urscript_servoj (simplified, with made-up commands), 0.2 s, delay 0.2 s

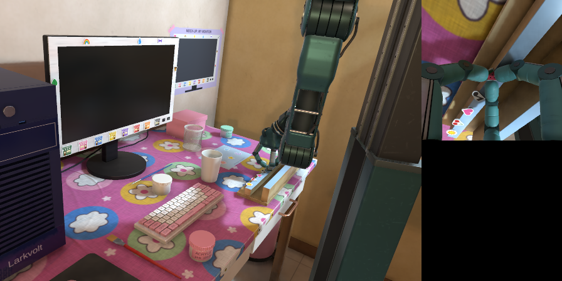R joints 93 2 103 38 -91 112, 129 -332 35, 0 0 -100, -94 34 0, 10, tips 0 -14 137, 11 7 137, -11 6 137. Torso joints 688. Base. Camera 188 798 548, 14 -92 -36, -98 -19 11
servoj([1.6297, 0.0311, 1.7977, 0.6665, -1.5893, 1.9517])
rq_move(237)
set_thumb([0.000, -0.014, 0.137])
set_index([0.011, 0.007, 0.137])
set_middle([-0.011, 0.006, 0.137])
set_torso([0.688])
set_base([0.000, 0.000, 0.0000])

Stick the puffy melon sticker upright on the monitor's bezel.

servoj([1.6272, 0.0297, 1.8405, 0.6686, -1.6189, 1.9557])
rq_move(255)
set_thumb([0.000, -0.011, 0.136])
set_index([0.008, 0.005, 0.134])
set_middle([-0.008, 0.005, 0.135])
set_base([0.000, 0.000, 0.0003])
